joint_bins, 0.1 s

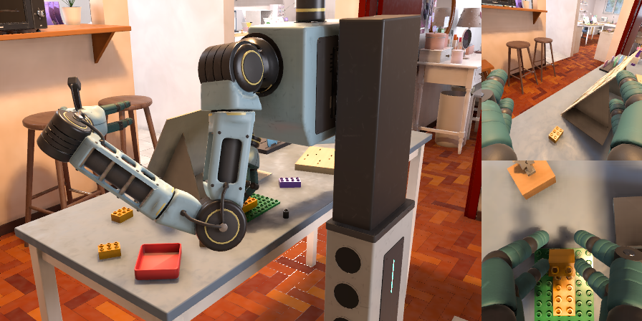R joints 12 28 -59 131 35 -83 70, 274 36 866, -1 49 -87, 100 1 -1, 26, tips 19 -21 131, 19 21 131, -19 21 131, -19 -21 131. L joints -9 12 53 127 -76 91 -137, 410 321 1109, 67 -74 -9, -74 -67 7, 112, tips 19 66 131, 19 -66 131, -19 -66 131, -19 66 131. Torso joints 734. Base. Camera -456 897 1353, 60 -73 -33, -78 -63 -1

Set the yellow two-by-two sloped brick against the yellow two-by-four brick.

127 129 127 125 126 132 126 59 128 128 128 128 128 128 128 128 128 128 128 128 128 128 128 128 128 128 128 255 128 128 128 128 128 128 128 128 128 128 128 128 128 128 128 128
